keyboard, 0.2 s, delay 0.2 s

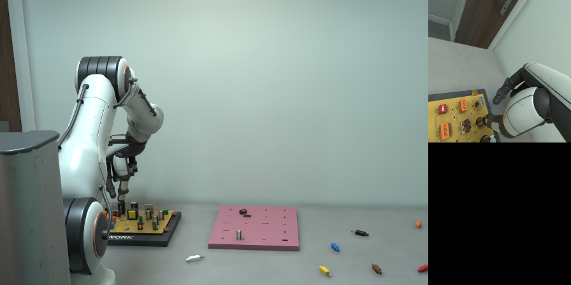R -308 508 1519, -2 100 1, -65 -2 76, 10, tips 30 42 177, 30 90 178, 8 57 91, -14 53 84, -30 53 77. Base. Camera 593, -1 23 97, 100 3 0

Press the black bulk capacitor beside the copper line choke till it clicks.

> d1 r11 z12 thumb 0 11 -1
